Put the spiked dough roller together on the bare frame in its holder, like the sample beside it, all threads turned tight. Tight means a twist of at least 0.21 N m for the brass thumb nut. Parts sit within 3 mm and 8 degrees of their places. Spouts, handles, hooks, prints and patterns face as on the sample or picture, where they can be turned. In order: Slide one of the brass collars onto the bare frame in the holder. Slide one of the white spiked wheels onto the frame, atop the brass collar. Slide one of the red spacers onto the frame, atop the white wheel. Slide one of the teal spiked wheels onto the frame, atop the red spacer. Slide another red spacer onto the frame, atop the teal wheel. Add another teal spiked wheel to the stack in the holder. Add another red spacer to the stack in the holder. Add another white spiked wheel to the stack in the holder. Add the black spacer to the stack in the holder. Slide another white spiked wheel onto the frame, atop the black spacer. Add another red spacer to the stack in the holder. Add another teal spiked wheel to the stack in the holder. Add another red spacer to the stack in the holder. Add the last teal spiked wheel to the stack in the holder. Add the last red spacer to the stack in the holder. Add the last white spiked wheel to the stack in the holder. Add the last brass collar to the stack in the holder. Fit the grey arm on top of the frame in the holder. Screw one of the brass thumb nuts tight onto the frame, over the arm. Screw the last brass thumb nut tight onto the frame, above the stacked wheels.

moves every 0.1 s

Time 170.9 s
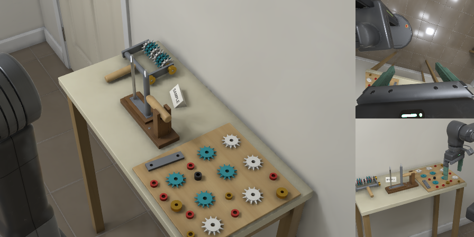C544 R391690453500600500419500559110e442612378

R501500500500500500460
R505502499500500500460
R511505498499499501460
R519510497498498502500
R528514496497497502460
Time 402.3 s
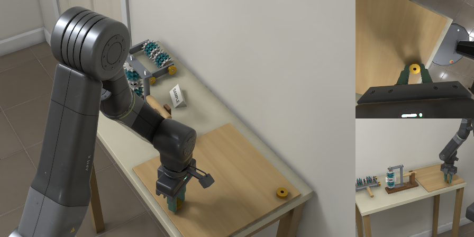C544 R501766454500600500448500414028e465625429

R494470518500492500500
R492468525500487500500
R492469529500484500500
R492471530500483500500
R492474528500482500500
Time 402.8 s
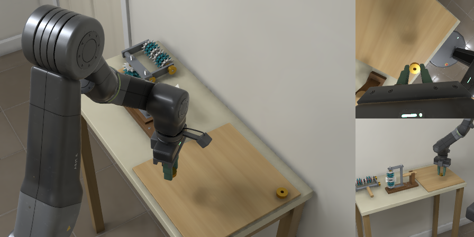C544 R497750467500600499470500405028e456621423

R493476525501482500500
R494478524501482501500
R494479523500483501500
R493480523500483500500
R493480523500482500500
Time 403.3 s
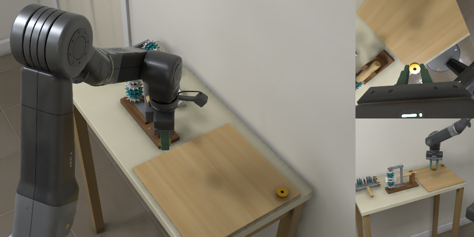C544 R493738481500600500504500400028e452620423

R494480522500482500500
R494481522500483500500
R494482522500483500500
R494482522501482500500
R494482522501482500500
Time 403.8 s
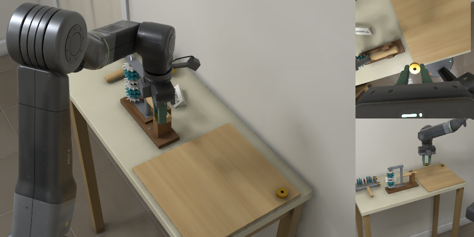C544 R490728494500600500537500407028e450621425

R493482523500483500500
R493482523500483500500
R494482524500483500500
R493482525500482500500
R493482527500482501500
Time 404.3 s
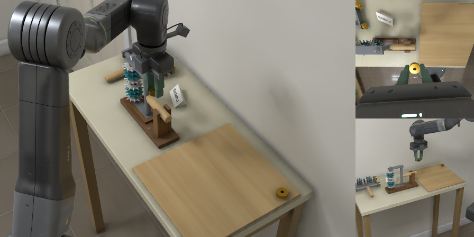C544 R486718507500600499566499424028e448623431

R492482528501483501500
R492483531501483500500
R491484533500483500500
R491489535500485500500
R491496533501487500500
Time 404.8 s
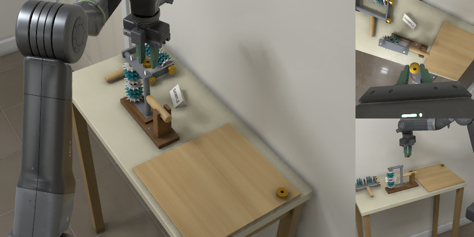C544 R481710525500600499586500449028e448629442

R493505526501491500500
R495511519500494500500
R498511510
R499508503
R500504499501500500500
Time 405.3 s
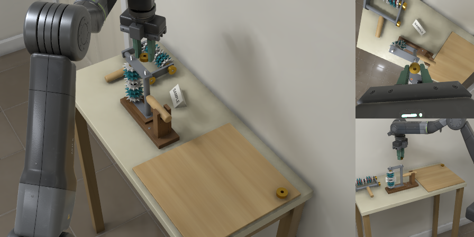C544 R479715535500600499591500458028e447635450

R500502499
hold
hold
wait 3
R501498498
R501498497
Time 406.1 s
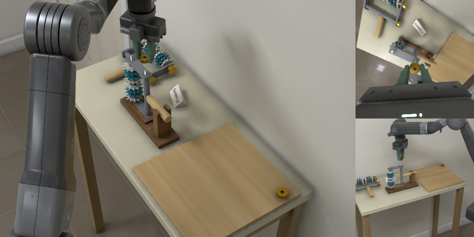C544 R479715535500600500591500458028e448635450

hold
hold
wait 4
R500502499
R500505499
R500509499
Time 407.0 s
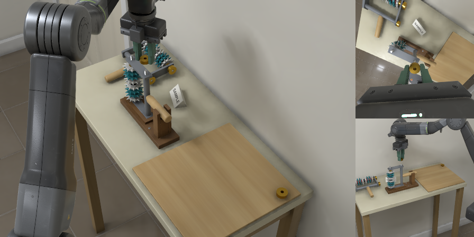C544 R479717535500600500591500458028e448635450

R500512499
R500514498
R500514498
R500512499
R500510499
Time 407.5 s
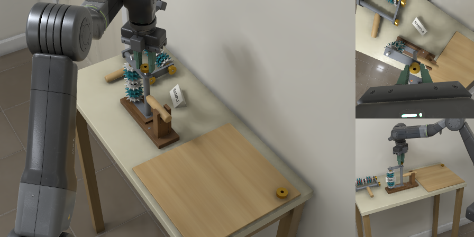C544 R479724535500600500591500458028e448636452

hold
hold
hold
R500501498500512500500
R500501498500525500500
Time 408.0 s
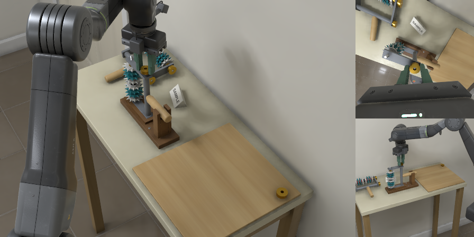C544 R479725535500600500585500447028e448636452

R500501499500539500500
R500501499500549500500
R500501499500554500500
R500501499500555500500
R500501499500555500500
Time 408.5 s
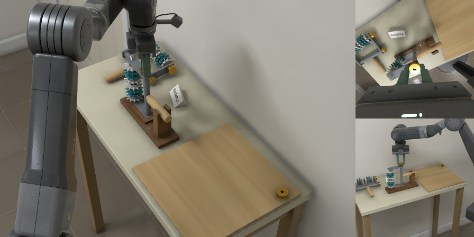C544 R479725535500600500509500400028e448637453

R499501499500555500500
R499501499500555500500
R499501499500555500500
R500501499500555500500
R500501499500555500500
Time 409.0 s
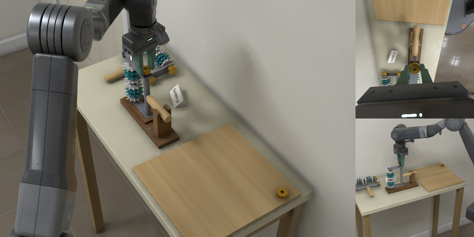C544 R479725535500600500419500441028e448637453

R500501499500556500500
R499501499500556500500
R499501499500555500500
R500501499500555500500
R500501499500555500500
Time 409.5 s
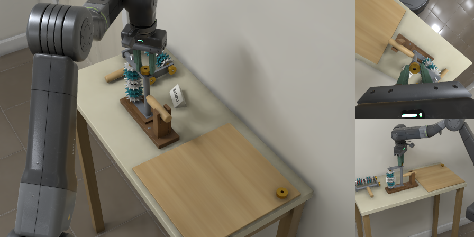C544 R479725535500600500408500539028e448637453

R500501499500555500500
R500501499500555500500
R500501499500555500500
R500501499500555500500
R500501498500556500500
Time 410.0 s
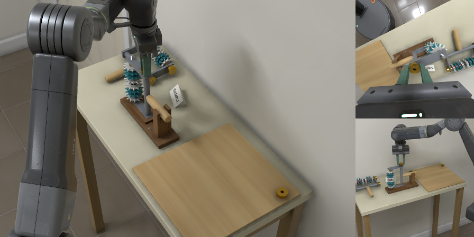C544 R479725535500600500485500599028e448637453

R500501498500556500500
R500501498500555500500
R500501498500555500500
R500501498500555500500
R500501498500555500500
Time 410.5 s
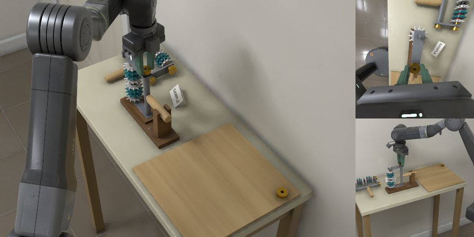C544 R479725535500600500577500564028e448636452

R500501498500553500500
R500501499500544500500
R500501499500532500500
R500501498500518500500
hold
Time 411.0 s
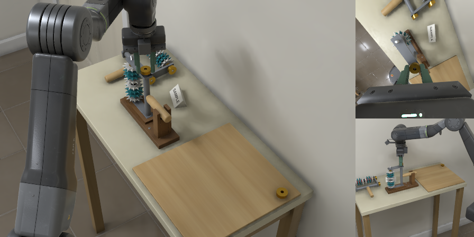C544 R479725535500600500600500510028e448636452

hold
R500501498500501500510
hold
hold
hold
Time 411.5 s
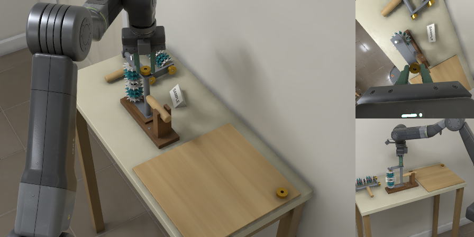C544 R479726535500600500600500509038e448636452

hold
R500499499
R500499499500498500500
R500499499500488500500
R500499499500476500500
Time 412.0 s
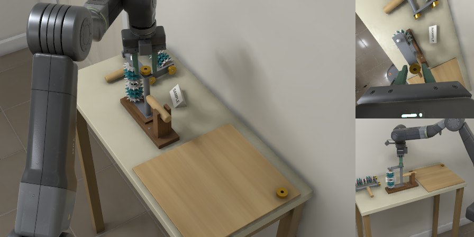C544 R479726535500600500598500521038e448637453

R500498499500462500500
R500499498500451500500
R500499498500447500500
R500499499500446500500
R501499499500445501500
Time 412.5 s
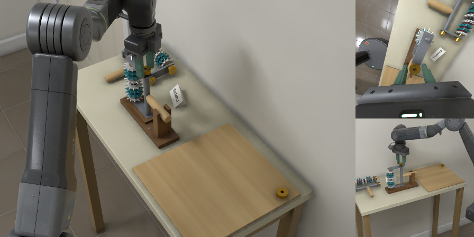C544 R479726535500600500541500591038e448636453

R501499499500445501500
R500499498500446500500
R500499498500446500500
R500499499500446500500
R500500499500446500500
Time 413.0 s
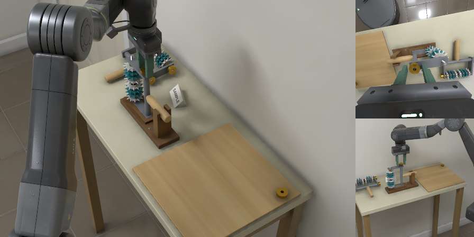C544 R479726535500600500444500583038e448637453

R500499498500445500500
R500499498500445500500
R500499499500446500500
R500499499500446500500
R500499499500445500500
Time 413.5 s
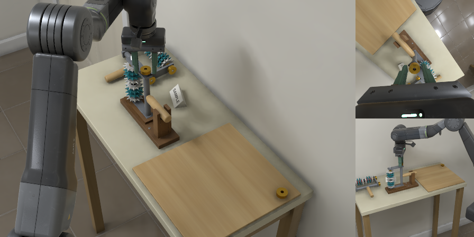C544 R479726535500600500400500494038e448637453

R500499498500445500500
R500499498500446500500
R500499499500446500500
R500499499500446500500
R500499499500445500500
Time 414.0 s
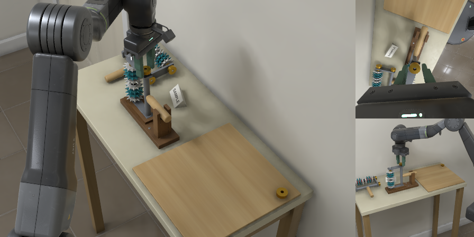C544 R479726535500600500453500412038e448637453

R500499498500445500500
R500499498500446500500
R501499498500446501500
R501499499500445501500
R500499499501446500500
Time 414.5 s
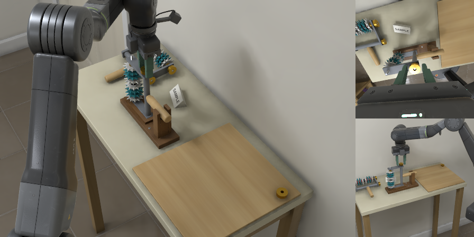C544 R479726535500600500552500414038e448637453

R500499499501448500500
R500499498500457500500
R500500499500468500500
R500499499500483500500
hold
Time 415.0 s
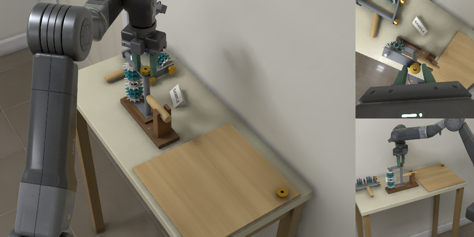C544 R479726535500600500591500458038e448637453

hold
R500499498500500500500
hold
R500499499501500500462
hold
R500499498500500500500
hold
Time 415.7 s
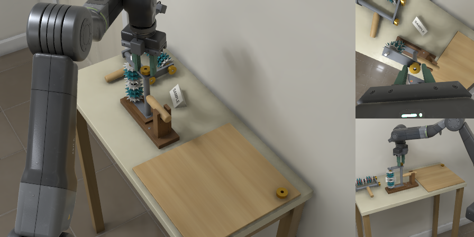C544 R479726535500600500591500458028e448636452

hold
hold
R500499499500502500500
R500499499500512500500
R500500499500524500500
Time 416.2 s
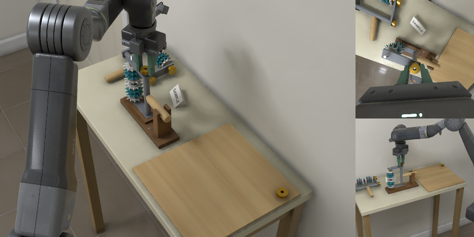C544 R479726535500600500585500447028e448637453

R500500499500538500500
R500500499500549500500
R500500499500553500500
R500500499500554500500
R500500499500555500500
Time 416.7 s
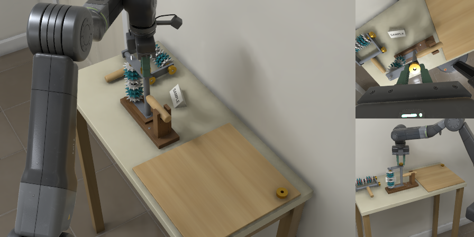C544 R479726535500600500508500400028e448637453

R500500499500555500500
R500500498500554500500
R500500498500554500500
R500500498500555500500
R501500498500555500500
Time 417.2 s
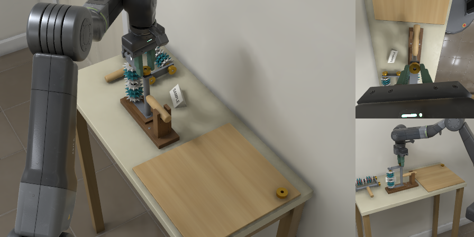C544 R479726535500600500419500442028e448636453

R501500498500554500500
R500500498500554500500
R500500498500555500500
R500500499500555500500
R500500499500555500500
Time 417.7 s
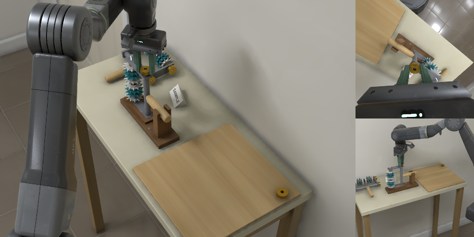C544 R479726535500600500408500539028e448636453

R500500498500554500500
R500500498500554500500
R500500498500555500500
R500500499500555500500
R500500499500554500500
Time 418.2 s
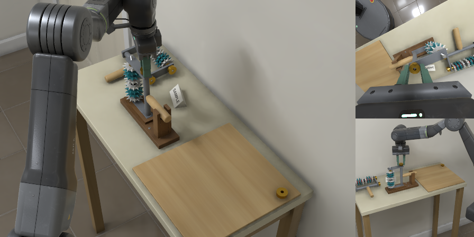C544 R479726535500600500486500599028e448636453

R500500499500554500500
R500500499500555500500
R500500499500555500500
R500500499500555500500
R500500499500554500500
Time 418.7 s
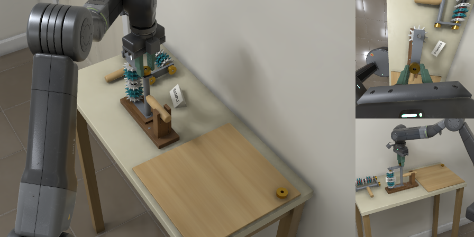C544 R479726535500600500578500563028e448637453

R500500499500552500500
R500500499500544500500
R500500499500532500500
R500500499500517500500
hold
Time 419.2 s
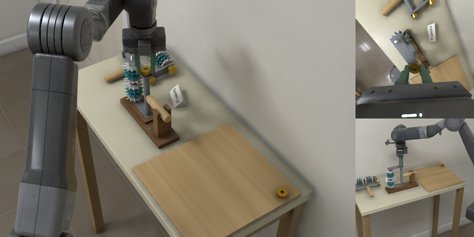C544 R479726535500600500600500508028e448637453

hold
R500500499500500500510
hold
hold
hold
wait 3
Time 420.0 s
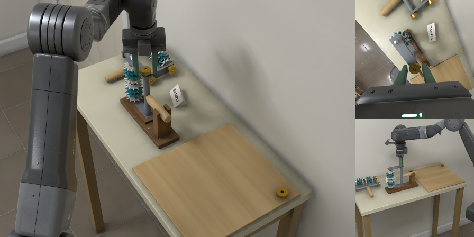C544 R479726535500600500600500508038e448637453

hold
R500498498501498500500
R500498498501488500500
R500499499500476500500
R500499499500462500500
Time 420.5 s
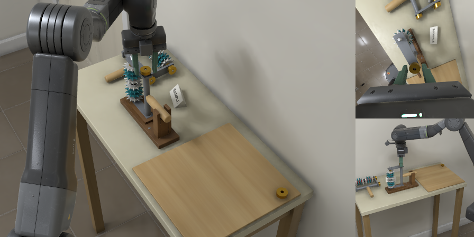C544 R479726535500600500597500526038e448637453

R500499499500451500500
R500499498500446500500
R500499499500446500500
R500499499500446500500
R500499499500445500500
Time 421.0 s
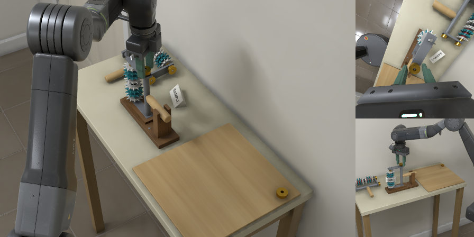C544 R479726535500600500532500595038e448637453

R500499498500445500500
R500499498500446500500
R500499499500446500500
R500499499500446500500
R500499499500446500500
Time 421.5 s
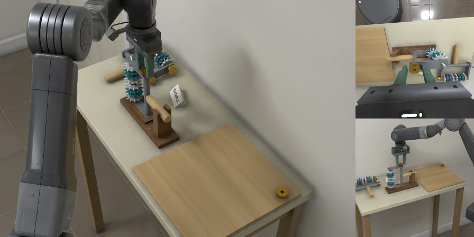C544 R479726535500600500436500577038e448637453

R500499498500445500500
R501499498500445500500
R501499499500446500500
R500499499500446500500
R500500499500445500500
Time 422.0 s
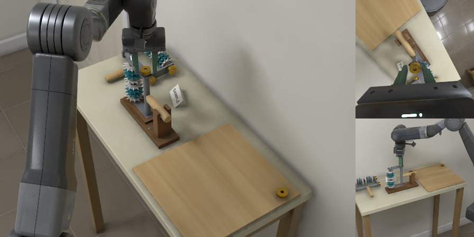C544 R479726535500600500401500485038e448637453

R500499498500445500500
R500499498500446500500
R500499498500446500500
R500499499500446500500
R500499499500446500500
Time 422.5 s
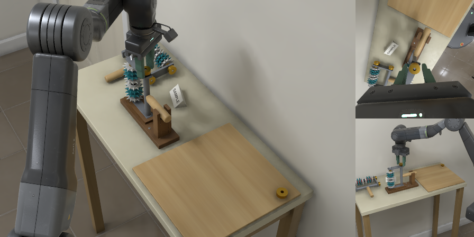C544 R479726535500600500462500407038e448637453

R500499499500445500500
R500499499500445500500
R500499499500446500500
R500499498500446500500
R500499498500447500500
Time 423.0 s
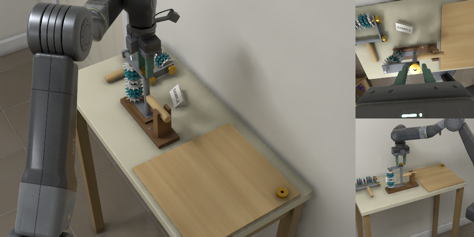C544 R479726535500600500560499420038e448637453

R500499498501457500500
R500499499501469500500
R501499499500483500500
hold
hold
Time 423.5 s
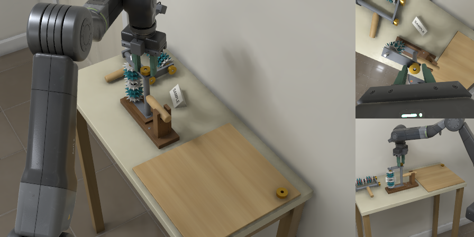C544 R479726535500600500591500458038e448637453

hold
R500499498500500500462
hold
hold
R500499499
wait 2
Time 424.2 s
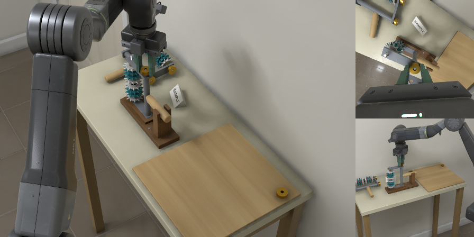C544 R479726535500600500591500458028e448637453

R500499499501502500500
R500499499501512500500
R500499499500524500500
R500499499500538500500
R500499499501548500500
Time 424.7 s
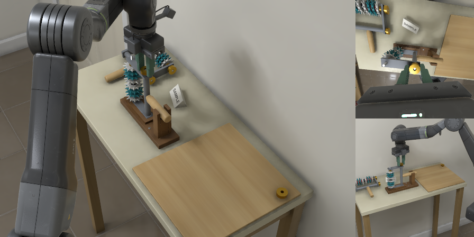C544 R479726535500600500564500423028e448637453

R500499498501553500500
R500499498500555500500
R500499499500555500500
R500499499500554500500
R500499499501554500500
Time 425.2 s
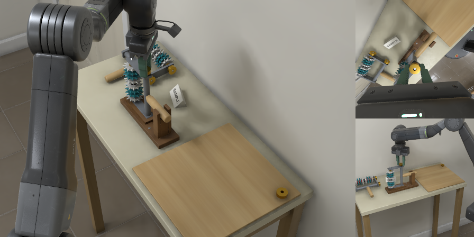C544 R479726535500600500467500405028e448637453

R500499499501555500500
R500499499500555500500
R500499499500554500500
R500499498500554500500
R500499498500554500500
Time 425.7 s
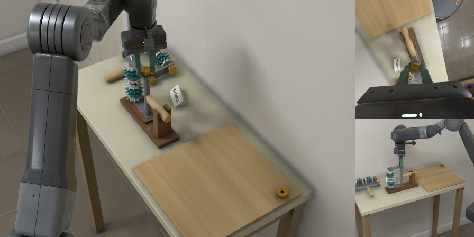C544 R479726535500600500402500479028e448637453

R500499498500555500500
R500499498500555500500
R500499498500554500500
R501499499500554500500
R501499499500555500500
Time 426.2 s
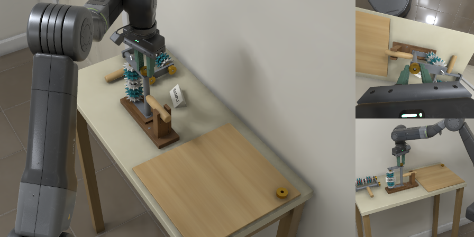C544 R479726535500600500431500573028e448637453

R500499498500555500500
R500499498500554500500
R500499498499554500500
R500499498499555500500
R500499498500555500500
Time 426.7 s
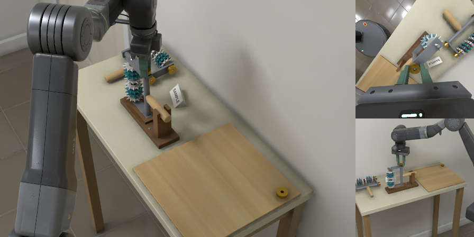C544 R479727535500600500527500596028e448637453

R500499498500554500500
R500499499500554500500
R500499499500555500500
R500499498500553500500
R500499498500543500500
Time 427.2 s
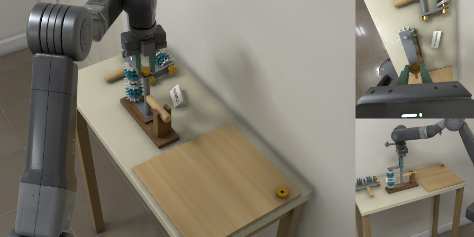C544 R479727535500600500595500530028e448637453

R500499499500531500500
R500499499500517500500
R500499498500506500500
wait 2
R500499499500500500510
hold
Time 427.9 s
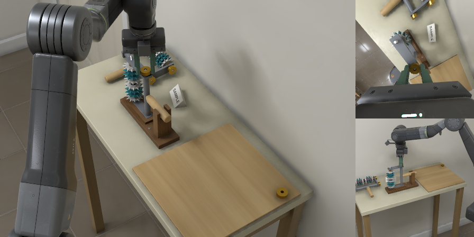C544 R479727535500600500600500508028e448637453

hold
hold
hold
hold
R501499498500494500500
R501499498500482500500
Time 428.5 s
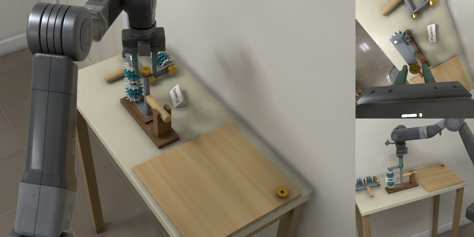C544 R479727535500600500599500512038e448637453

R500499498500469500500
R500499499500456500500
R500499499500448500500
R500499499500446500500
R500499498500446500500
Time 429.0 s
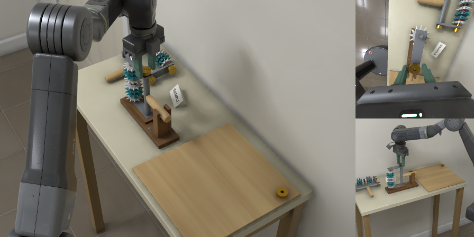C544 R479727535500600500559500581038e448637453

R500499498500445500500
R500499499500445500500
R500499499500446500500
R500499499500446500500
R500499498500446500500
